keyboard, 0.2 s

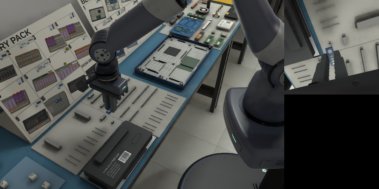R -105 613 613, -1 100 1, -85 -1 52, 13. Camera 687, -1 68 74, 100 1 0

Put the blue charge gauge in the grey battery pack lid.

> d32 r1 s41 x13
